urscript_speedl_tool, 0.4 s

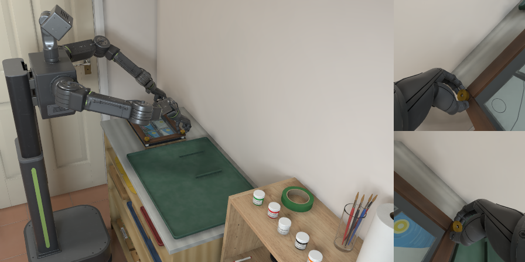R -13 1105 1799, 0 100 0, 90 0 44, 21, tips 13 22 104, 20 56 105, 6 56 105, -8 36 47, -18 35 42. L -152 1105 2077, 0 100 0, -94 0 -35, 21, tips 12 -22 105, 20 -56 105, 5 -55 105, -9 -36 47, -18 -35 43. Base. Camera 2000, 3 52 85, 100 -6 0

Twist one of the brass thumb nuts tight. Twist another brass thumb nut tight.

speedl(in_tool([-0.001, 0.001, 0.000, 0.00, 0.00, -1.32]), a=5) # right
rq_move(163) # right
set_thumb([-0.001, -0.011, 0.001]) # right
set_index([0.000, 0.013, 0.000]) # right
set_middle([0.000, 0.013, 0.001]) # right
set_ring([0.000, 0.000, 0.000]) # right
set_little([0.000, 0.000, 0.000]) # right
speedl(in_tool([0.001, -0.001, 0.000, -0.01, -0.01, -1.38]), a=5) # left
rq_move(158) # left
set_thumb([0.000, 0.015, 0.001]) # left
set_index([0.000, -0.009, 0.000]) # left
set_middle([0.000, -0.014, 0.001]) # left
set_ring([0.002, 0.004, 0.006]) # left
set_little([-0.001, 0.001, 0.003]) # left
set_base([0.000, 0.000, 0.000])
